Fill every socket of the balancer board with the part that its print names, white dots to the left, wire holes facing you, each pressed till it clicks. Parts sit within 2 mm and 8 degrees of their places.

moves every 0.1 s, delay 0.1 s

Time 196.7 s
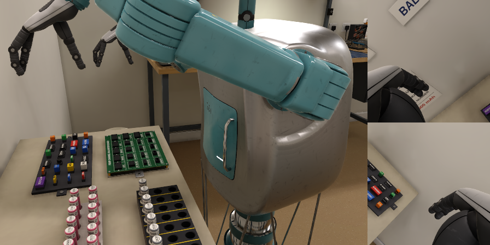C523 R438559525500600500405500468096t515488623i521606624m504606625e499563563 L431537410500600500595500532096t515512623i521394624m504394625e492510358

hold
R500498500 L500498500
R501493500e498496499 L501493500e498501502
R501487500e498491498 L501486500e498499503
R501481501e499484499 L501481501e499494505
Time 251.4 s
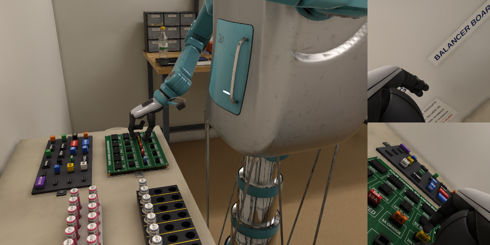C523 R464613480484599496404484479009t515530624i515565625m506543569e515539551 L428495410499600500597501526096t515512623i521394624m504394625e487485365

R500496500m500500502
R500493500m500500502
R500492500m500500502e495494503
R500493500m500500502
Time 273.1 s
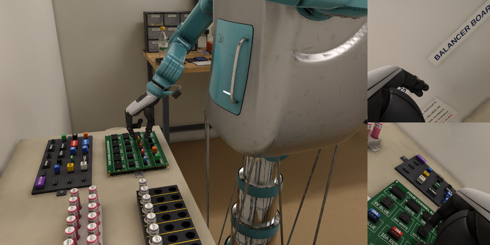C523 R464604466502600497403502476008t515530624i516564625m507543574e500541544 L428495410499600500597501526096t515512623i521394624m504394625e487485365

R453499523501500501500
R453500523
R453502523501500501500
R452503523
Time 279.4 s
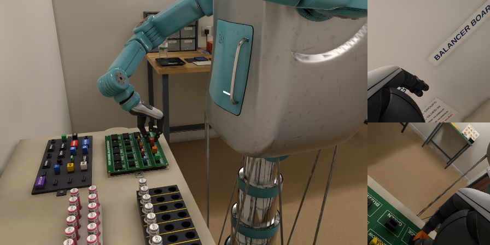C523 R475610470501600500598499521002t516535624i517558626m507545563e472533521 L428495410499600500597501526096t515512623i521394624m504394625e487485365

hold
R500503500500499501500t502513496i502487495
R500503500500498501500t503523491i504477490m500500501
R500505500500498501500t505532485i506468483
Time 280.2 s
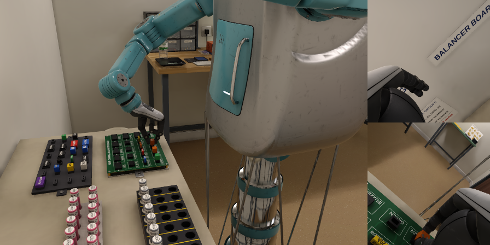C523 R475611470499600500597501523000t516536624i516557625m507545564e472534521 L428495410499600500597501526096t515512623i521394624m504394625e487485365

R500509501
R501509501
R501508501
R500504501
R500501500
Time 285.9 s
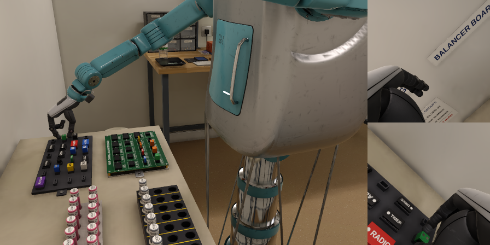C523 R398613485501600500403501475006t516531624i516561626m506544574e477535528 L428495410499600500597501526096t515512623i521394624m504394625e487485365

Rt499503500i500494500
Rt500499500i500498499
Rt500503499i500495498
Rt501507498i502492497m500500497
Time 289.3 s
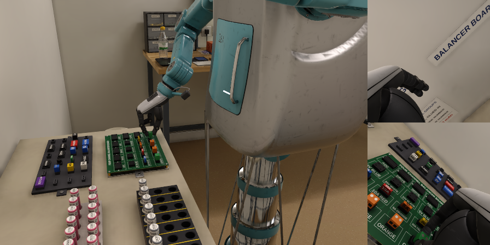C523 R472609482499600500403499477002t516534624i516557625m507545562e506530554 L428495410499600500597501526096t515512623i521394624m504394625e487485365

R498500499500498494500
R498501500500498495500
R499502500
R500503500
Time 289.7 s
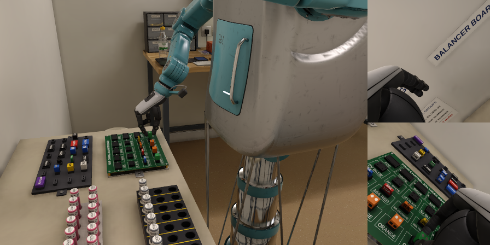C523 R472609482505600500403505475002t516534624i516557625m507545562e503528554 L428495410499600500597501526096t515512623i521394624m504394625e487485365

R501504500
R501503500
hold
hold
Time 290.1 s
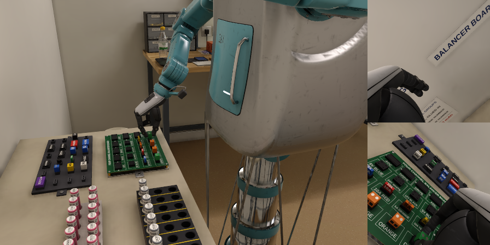C523 R472610482505600500403505475002t516534624i516557625m507545562e504529554 L428495410499600500597501526096t515512623i521394624m504394625e487485365

Rt502518493i503483493m500500502
Rt503529487i505473486
R501504500500500499500t504532485i507469484m500500501
R502507500i507468483
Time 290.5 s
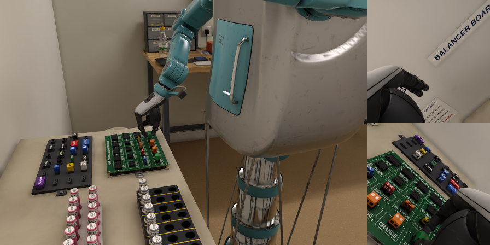C523 R472610482505600500403505475001t515535623i516557625m507545564e504529554 L428495410499600500597501526096t515512623i521394624m504394625e487485365

R502508501m500500499
R503509502
R503509502
R503509502
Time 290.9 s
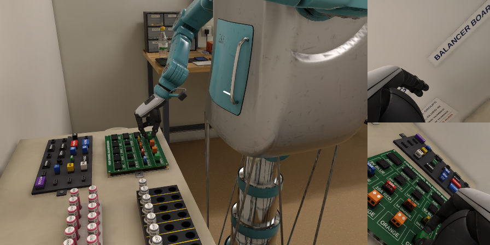C523 R472612482505600500403505475000t515536623i516557625m507545563e504529553 L428495410499600500597501526096t515512623i521394624m504394625e487485365

hold
R503507501
R502504501
R500500500
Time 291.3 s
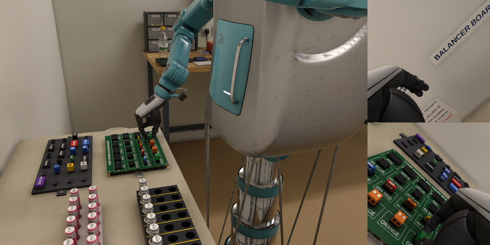C523 R472612482505600500403505475000t515536623i516557625m507545563e504530553 L428495410499600500597501526096t515512623i521394624m504394625e487485365

R500500500
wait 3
Rt503524490i505475488
Rt501508497i502491497
R500500500t500499500i500501500
Rt500499500i500501500
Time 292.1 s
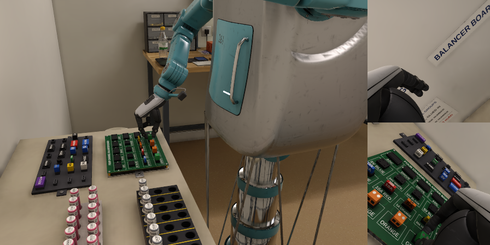C523 R472611482506600500403505475001t515535623i516558625m507545563e504530553 L428495410499600500597501526096t515512623i521394624m504394625e487485365

Rt500498500i499501500
Rt500498500i499502500
Rt500495500i499505500m500500502
Ri499506499m500501504
Rt500497501i500504500m500499506
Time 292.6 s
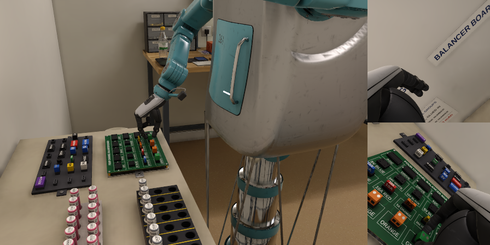C523 R472611482506600500403506475008t515531624i515562626m507545564e504530553 L428495410499600500597501526096t515512623i521394624m504394625e487485365

Rm500497506
Rm500497505
R500499500m500500505
R500498500
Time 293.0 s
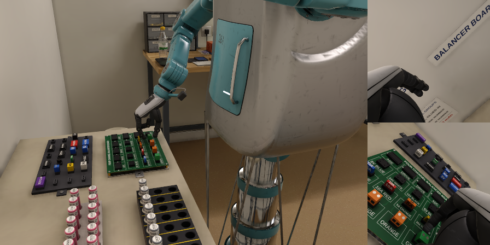C523 R472611482506600500403506475010t515528624i515565626m507543570e504530553 L428495410499600500597501526096t515512623i521394624m504394625e487485365

R500495500m500500502
R500493500m499500502
R500492500
R499492499
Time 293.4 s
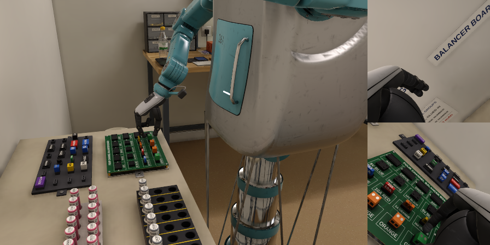C523 R472610482506600500403506475010t515529625i515565626m507543574e504529554 L428495410499600500597501526096t515512623i521394624m504394625e487485365

R491491497
R482489494500500501500
R470490490
R460493486500500501500
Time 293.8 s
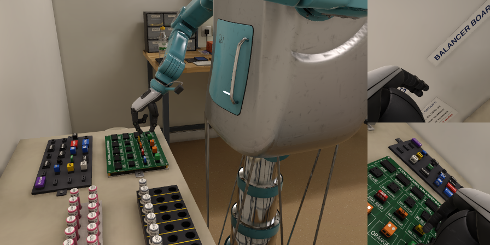C523 R468605480505600500403505475011t515529625i516565626m506543575e502528554 L428495410499600500597501526096t515512623i521394624m504394625e487485365

R455495485
R454497484500500501500e478510481
R453500484500500502500
R454502484500500502500
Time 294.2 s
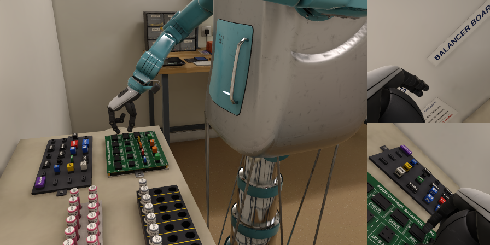C523 R449603474504600500403504475011t515529625i516565626m506543575e494532547 L428495410499600500597501526096t515512623i521394624m504394625e487485365

R455503484
R455504484500500502500
R456506485
R458509486500500502500e481507472
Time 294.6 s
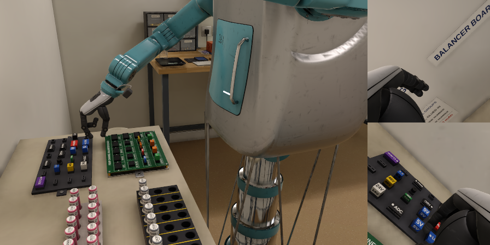C523 R429604467502600500403502475011t515529625i516565626m506543575e485537536 L428495410499600500597501526096t515512623i521394624m504394625e487485365

R466512488e485506475
R477514492e491506480
R489512496
R496509499
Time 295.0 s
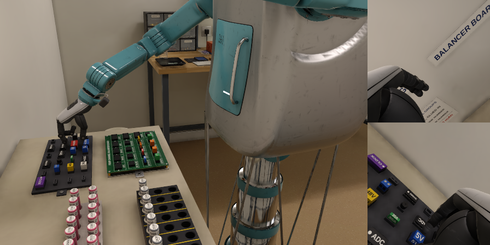C523 R415609462501600500403501475011t515529625i516565626m506543575e479540525 L428495410499600500597501526096t515512623i521394624m504394625e487485365

R500509500
R501507500
R500504500
hold
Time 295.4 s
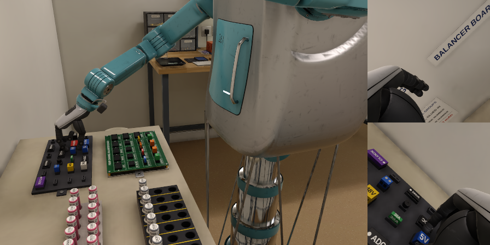C523 R414613461501600500403501475011t515529625i516565626m506543575e479541523 L428495410499600500597501526096t515512623i521394624m504394625e487485365

hold
hold
R501500501t500506500i500494500
hold
Ri500494500
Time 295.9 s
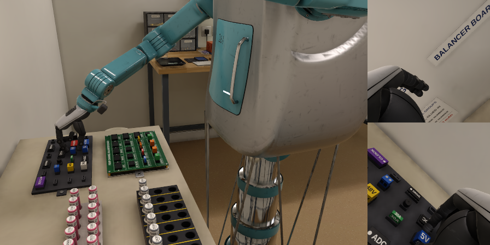C523 R414613462501600500403501475007t515531625i516563626m506543575e479542523 L428495410499600500597501526096t515512623i521394624m504394625e487485365

Rt500503500i500495500
Rt501505498i501494498m500500499
Rt501509497i502490497m500500497
Rt501513495i502488495
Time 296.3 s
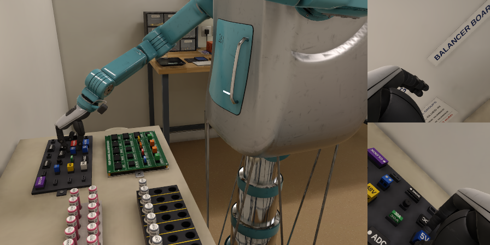C523 R414613462501600500403501475004t515533625i516559626m506543574e479542523 L428495410499600500597501526096t515512623i521394624m504394625e487485365

Rm500500497
R500497500t501513496i502488495m500500497
R500493500i502488496m500500497
R500488500m500500497
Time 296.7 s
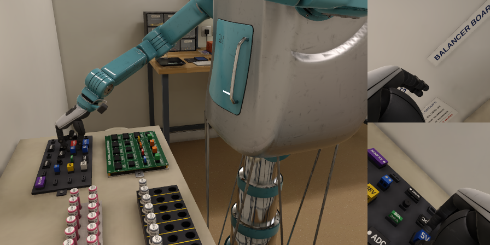C523 R414613462501600500403501475003t515534624i516559625m506544571e479541524 L428495410499600500597501526096t515512623i521394624m504394625e487485365

R501484499
R508483497500501500500m500500497
R517483493
R529486489
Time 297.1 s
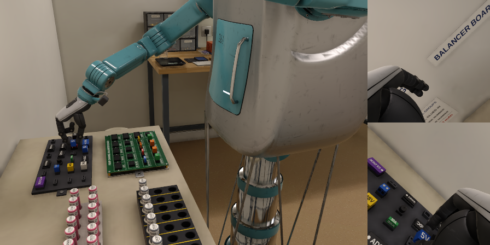C523 R416606461500600500403500475003t515534624i516559625m506544568e479540526 L428495410499600500597501526096t515512623i521394624m504394625e487485365

R540489485m500500497
R547493482500500500500e508506504
R548495481500501501500e508509501
R548498481m500501498e509512497
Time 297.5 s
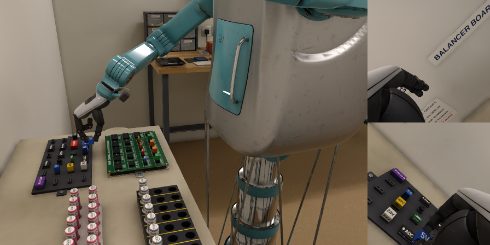C523 R434601454500600500403500476003t515534624i516559626m506544565e482541529 L428495410499600500597500526096t515512623i521394624m504394625e487485365

R548500482e510515494
R547503482e510517491
R544506483500500500500e511518489
R534509486e510516489
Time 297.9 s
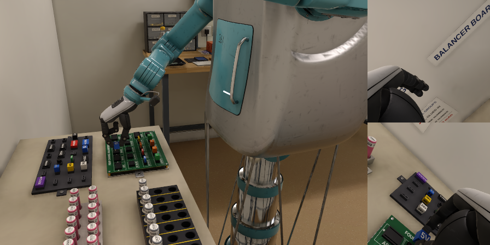C523 R454602446499600500403499476003t515534624i516559626m506545563e486547526 L428495410499600500597500526096t515512623i521394624m504394625e487485365

R523513491e508512492
R512514495
R503512498
R500510500
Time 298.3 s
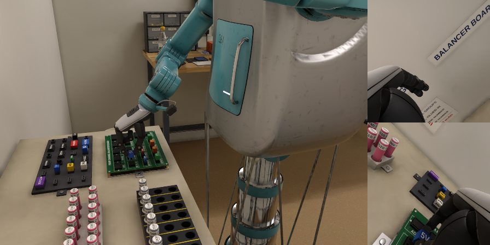C523 R463607443499600500403499477003t515534624i516559626m506545563e490553522 L428495410499600500597501526096t515512623i521394624m504394625e487485365

R500507501
hold
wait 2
R500500499
R500501499
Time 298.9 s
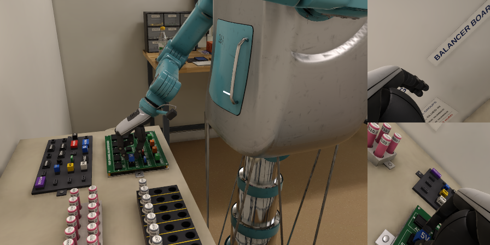C523 R463609443499600500403499476003t515534624i516559626m506545563e491553522 L428495410499600500597501526096t515512623i521394624m504394625e487485365

R500502499
R500503499
R501505500
R502507501
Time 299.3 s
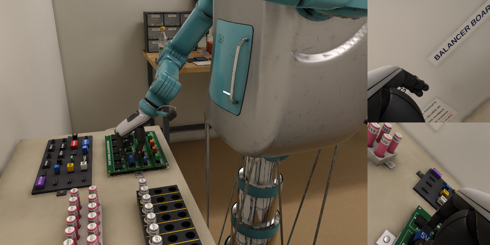C523 R463610443499600500403499476003t515534624i516559625m506545563e491554522 L428495410499600500597501526096t515512623i521394624m504394625e487485365

hold
R501505501500500500500
hold
hold
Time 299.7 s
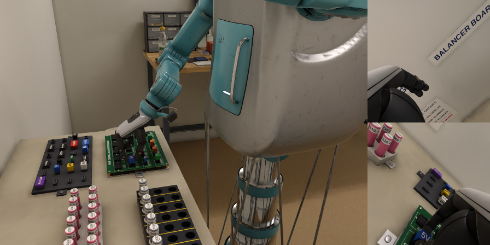C523 R463611442498600499403498477003t515534624i516559625m506545563e492554522 L428495410499600500597501526096t515512623i521394624m504394625e487485365

R501504501499500499500t503516495i503483494
R501505501497500499500t504528488i505471486m500500501
R501507501t507541478i509460475
R502510501499500500500
R503512501i508460475m500500499
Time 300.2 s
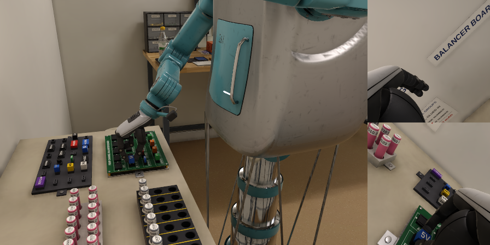C523 R463611443498600496403497477002t515535624i517558625m506545564e492554523 L428495410499600500597501526096t515512623i521394624m504394625e487485365

R503513502t507540478
R503514502t506540478
R504513502
R504514502
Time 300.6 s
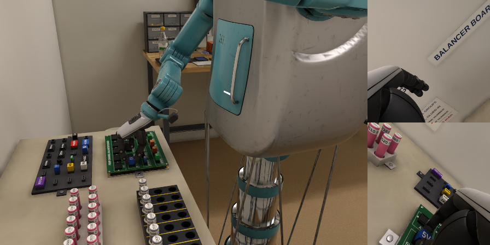C523 R463612443497600495403496477001t514536623i516559625m506545563e493554524 L428495410499600500597501526096t515512623i521394624m504394625e487485365

R503513501
R501507501
R499501500
R499500500
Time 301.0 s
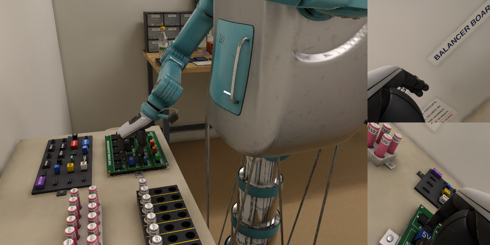C523 R463612443497600495403496477001t514536623i516559625m506545563e493554524 L428495410499600500597501526096t515512623i521394624m504394625e487485365

hold
hold
Rt503522491i504478490
Rt499500500i500499500
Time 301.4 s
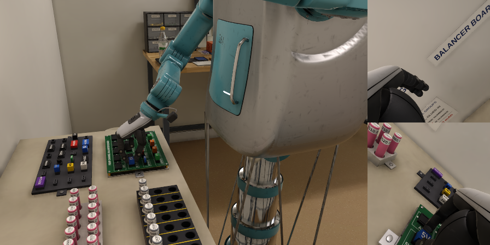C523 R463612443498600496403497477002t515535624i516559625m506545563e493554523 L428495410499600500597501526096t515512623i521394624m504394625e487485365

Rt500499500i500501500
Rt500499500i499501500
Rt500499499i499502499
R500500500t500498500i499502500
Rt500495500i499505500m500499504
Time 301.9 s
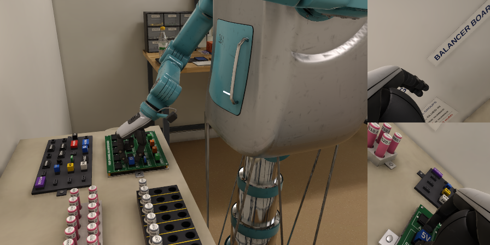C523 R463612443498600496403497477006t514532624i516561626m506545563e493554523 L428495410499600500597501526096t515512623i521394624m504394625e487485365

Rt501496500i500504500
Ri500502500m500499508
R500499500m500500505
R500497500t500500501m500500504
